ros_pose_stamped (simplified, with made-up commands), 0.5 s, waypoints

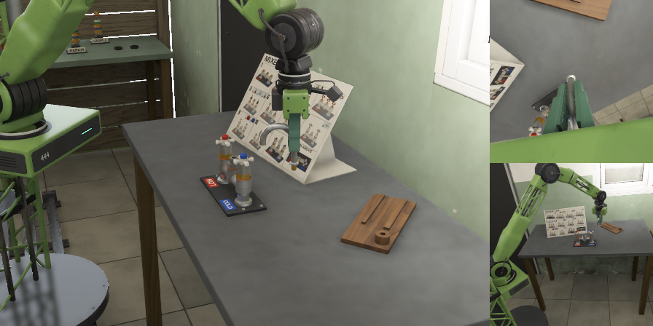R 901 -190 149, 3 0 -100, 31 -95 1, 12. Base. Camera 1164 -1295 616, -29 87 -40, 95 32 0
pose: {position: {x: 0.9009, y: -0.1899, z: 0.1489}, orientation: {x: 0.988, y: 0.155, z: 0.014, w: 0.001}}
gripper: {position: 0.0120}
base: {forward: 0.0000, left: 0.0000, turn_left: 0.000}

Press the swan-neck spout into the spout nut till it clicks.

pose: {position: {x: 0.7622, y: -0.1400, z: 0.1730}, orientation: {x: 0.947, y: 0.322, z: 0.001, w: -0.002}}
gripper: {position: 0.0004}
base: {forward: -0.0001, left: 0.0002, turn_left: 0.000}
